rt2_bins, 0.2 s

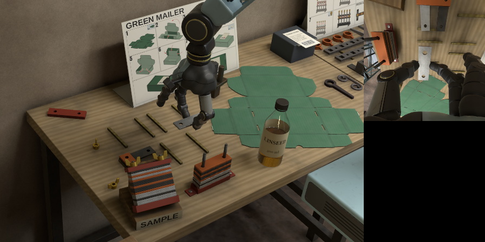R 544 272 127, 0 1 -100, 100 1 0, 24, tips 0 -25 175, 30 100 174, 0 22 177, -30 100 174. Base. Camera -396 1070 1030, 62 -51 -60, -58 -81 8

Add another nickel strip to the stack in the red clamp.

0 93 133 139 128 128 128 240 128 128 128 128 126 129 128 128 128 128 128 128 128 128 128
